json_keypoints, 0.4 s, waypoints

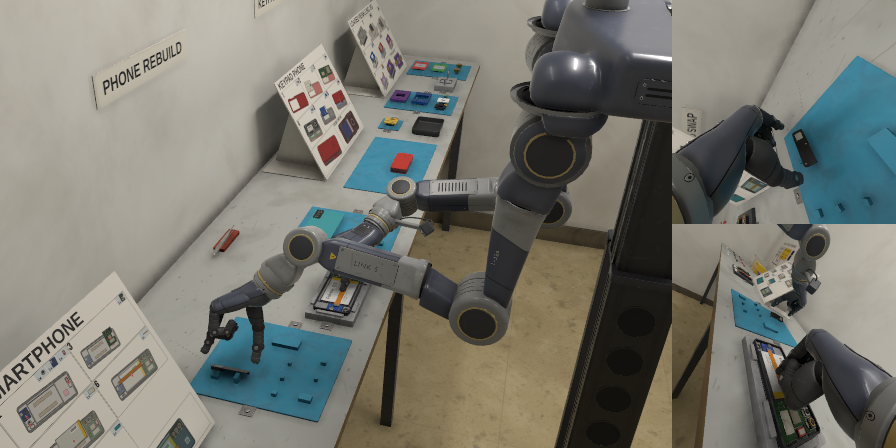R 422 -7 33, 21 40 -89, 42 79 46, 0, tips 21 44 80, 17 47 124, 6 44 75, -10 40 66, -22 38 60. L 547 279 55, 0 42 -91, -100 -4 -2, 53, tips 15 0 124, 16 -93 127, 6 -44 74, -10 -40 66, -22 -39 60. Base. Camera 120 1131 849, 24 -84 -49, -96 -29 2
{"right": {"points": [396.2, -55.4, 139.5, 417.4, -14.9, 28.1, 425.7, 0.8, 37.2], "thumb": [21.3, 44.0, 80.3], "index": [17.2, 47.5, 124.4], "middle": [6.1, 43.5, 74.6], "ring": [-9.9, 39.8, 66.2], "little": [-22.4, 38.3, 60.2]}, "left": {"points": [546.6, 227.8, 163.9, 510.0, 277.1, 54.5, 583.0, 279.9, 55.7], "thumb": [15.2, -0.3, 124.4], "index": [15.6, -93.1, 127.2], "middle": [6.1, -43.7, 74.4], "ring": [-9.8, -40.2, 65.8], "little": [-21.8, -39.2, 59.5]}, "base": [0.0, 0.0, 0.000]}

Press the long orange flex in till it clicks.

{"right": {"points": [395.7, -54.0, 133.6, 416.8, -15.2, 21.6, 425.1, 0.7, 30.4], "index": [16.4, 47.5, 124.4], "middle": [6.1, 43.9, 73.9], "ring": [-10.0, 39.9, 66.7], "little": [-22.4, 38.3, 60.1]}, "left": {"points": [547.6, 228.1, 163.6, 511.0, 277.3, 54.2, 583.8, 280.1, 55.4], "thumb": [15.1, -2.1, 124.3], "index": [15.6, -99.1, 125.2], "middle": [6.1, -43.7, 72.4], "ring": [-9.8, -40.2, 63.8], "little": [-20.6, -39.2, 58.6]}, "base": [-0.1, 0.1, 0.000]}
